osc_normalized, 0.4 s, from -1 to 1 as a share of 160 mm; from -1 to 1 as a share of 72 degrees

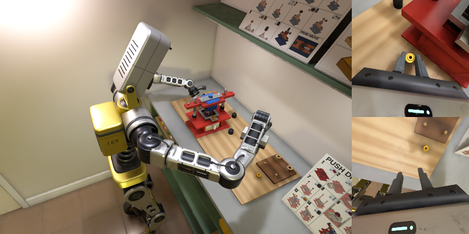R 512 -280 184, 0 0 -100, 50 -86 0, 40. L 580 231 36, 35 -61 -71, -87 -50 0, 24. Base. Camera -76 -742 987, 30 68 -66, 91 -41 0

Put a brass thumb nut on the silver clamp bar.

[0.000, 0.000, 0.000, 0.000, 0.000, 0.000, 0.27, -0.073, 0.205, 0.043, 0.120, 0.113, 0.289, 1.00, 0.000, 0.000, 0.000]
